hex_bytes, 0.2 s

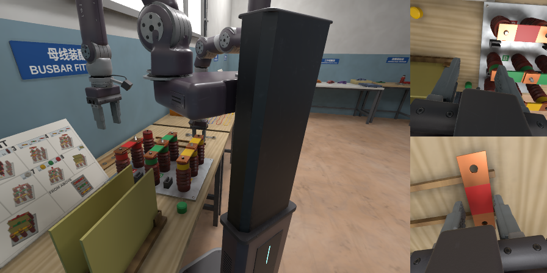R -30 453 1030, 0 100 0, 97 0 -26, 47. L -327 215 624, -1 100 0, 37 0 93, 56. Base. Camera 1351, 0 39 92, 100 -1 0

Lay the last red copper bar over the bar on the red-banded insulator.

80D81E8E0800800800813800800800800800800679800800800
